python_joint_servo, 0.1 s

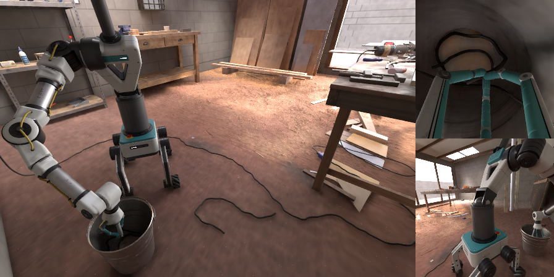R joints 88 23 -109 63 -111 57 21, 591 -142 148, -6 -13 -99, -84 -52 12, 2, tips 0 -3 198, -3 6 193, -9 9 196. Torso joints 18. Base. Camera 1240 134 1009, -82 24 -52, 29 96 -3
arm.servo_j([1.541, 0.408, -1.904, 1.092, -1.938, 0.991, 0.371])
arm.gripper.move(0.002)
arm.move_thumb(0.000, -0.003, 0.198)
arm.move_index(-0.003, 0.006, 0.193)
arm.move_middle(-0.009, 0.009, 0.196)
torso.move(0.018)
base.move(0.000, 0.000, 0.000)

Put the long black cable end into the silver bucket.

arm.servo_j([1.419, 0.336, -1.830, 0.879, -1.902, 0.939, 0.618])
arm.gripper.move(0.041)
arm.move_thumb(0.000, 0.028, 0.183)
arm.move_index(-0.022, -0.013, 0.180)
arm.move_middle(0.023, -0.013, 0.179)
